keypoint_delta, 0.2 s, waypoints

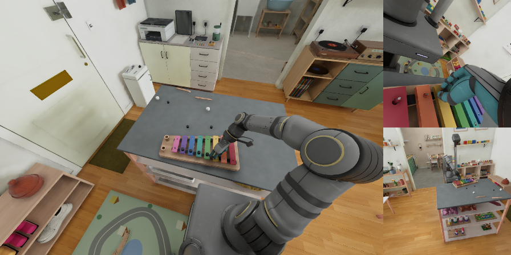R 117 592 272, -8 100 -5, -85 -9 -52, 13, tips 15 27 104, 17 48 104, 3 56 106. Base. Head 15 52. Camera 664, -1 79 61, 100 1 0

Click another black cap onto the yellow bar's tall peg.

R500499500504501502496500498t500499500i500503500m500499499 B500500500 E499500
